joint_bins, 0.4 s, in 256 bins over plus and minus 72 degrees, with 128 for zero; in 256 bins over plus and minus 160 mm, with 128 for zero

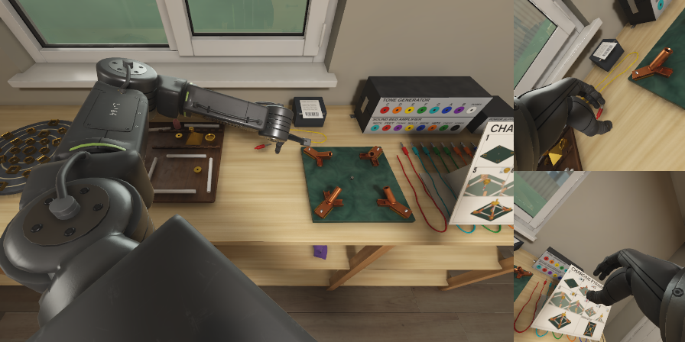R joints 86 92 -81 126 64 -19 30, 511 -289 371, 58 27 -76, 69 32 64, 28, tips 13 19 105, 20 59 105, 5 60 105, -8 34 55, -18 33 50. L joints 82 61 -104 111 37 -72 92, 529 310 124, 2 7 -100, -89 -46 -5, 31, tips 12 -18 104, 20 -61 105, 6 -61 105, -8 -34 56, -18 -33 50. Torso joints 740. Base. Head 40 52. Camera 110 48 623, 47 40 -79, 64 -77 0

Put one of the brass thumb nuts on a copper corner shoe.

128 128 128 128 128 128 128 89 128 128 128 128 128 128 128 128 128 128 128 128 128 128 128 128 148 126 124 130 137 127 99 128 128 128 128 128 128 128 128 128 128 128 128 128 128 128 129 128 128 128 128 128
